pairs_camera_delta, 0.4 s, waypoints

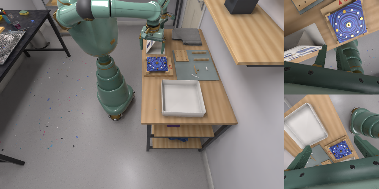R 56 -259 856, 2 58 82, -95 -23 19, 110. L 148 -509 1206, 0 57 82, -63 64 -44, 25. Base. Camera 1797, -2 -58 -82

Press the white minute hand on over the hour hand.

R: position x=+1 y=+1 z=+0 rotation rx=+0.3 ry=+0.1 rz=-0.3 | L: position x=+0 y=+1 z=-1 rotation rx=-0.1 ry=-0.1 rz=-0.2 grip=+1 | base forward=+22 left=-75 turn_left=+14.6
